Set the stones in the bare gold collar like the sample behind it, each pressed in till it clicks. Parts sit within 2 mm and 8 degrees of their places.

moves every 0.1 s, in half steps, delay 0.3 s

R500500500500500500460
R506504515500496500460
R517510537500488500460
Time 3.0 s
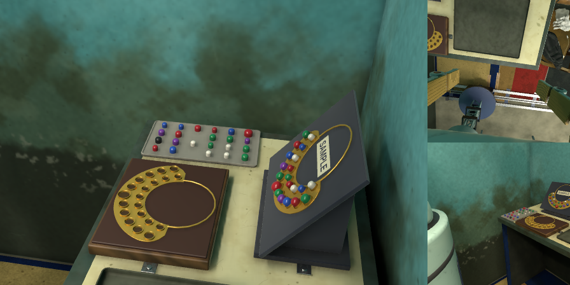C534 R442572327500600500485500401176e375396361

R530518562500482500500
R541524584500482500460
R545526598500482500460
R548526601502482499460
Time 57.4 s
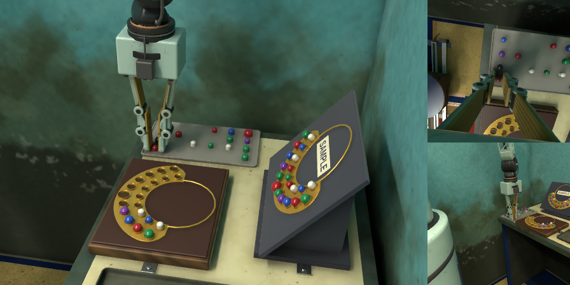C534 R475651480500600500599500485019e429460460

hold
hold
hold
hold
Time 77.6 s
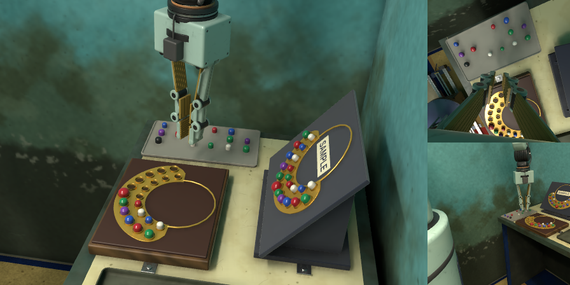C534 R495638471498600499578500437019e431456448

R523542531
R510524514
hold
hold
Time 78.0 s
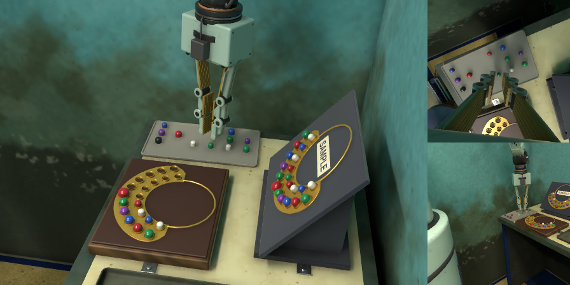C534 R505645484498600498578501437019e435470456

hold
R501516498
R499526498
R500526500
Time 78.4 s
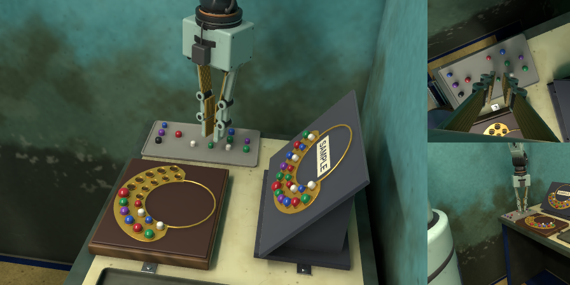C534 R506647485500600499578500437019e436472457

R500512500
R500504500
R500504500502500499481
hold
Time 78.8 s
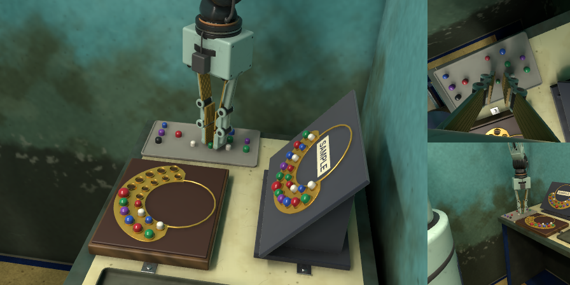C534 R506651485500600500578500437019e437475457

R500500500500500500500
R500500500
R500494500
R500470500
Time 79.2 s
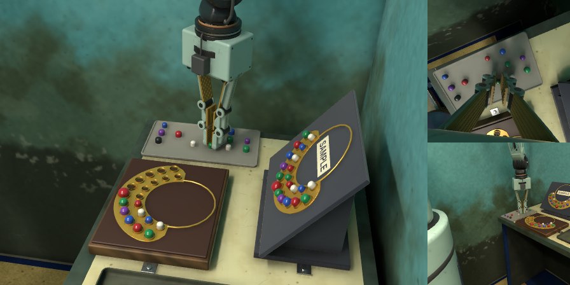C534 R506652485500600500578500437011e437475457

R496446495
R482438474500502500500
R469450449501504502500
R456470425501506502500
